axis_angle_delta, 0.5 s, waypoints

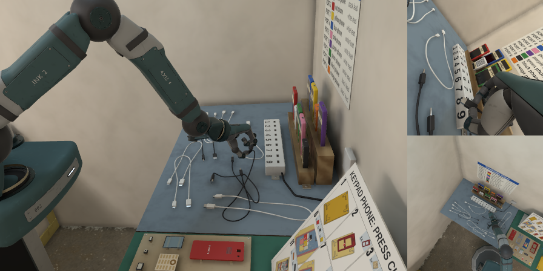R 573 390 74, 41 3 -91, 55 79 28, 3, tips 18 33 107, 19 59 108, 6 45 63. Base. Camera 619 -487 606, -19 87 -46, 98 15 -11

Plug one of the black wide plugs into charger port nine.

position: 2.4 0.2 1.1; rotation: -0.49 -0.72 0.49 21.5; gripper: 0.0; thumb: 0.2 1.9 -1.1; index: 0.3 -1.7 -1.2; middle: 0.0 0.0 0.0
base: 0.0 0.0 0.0
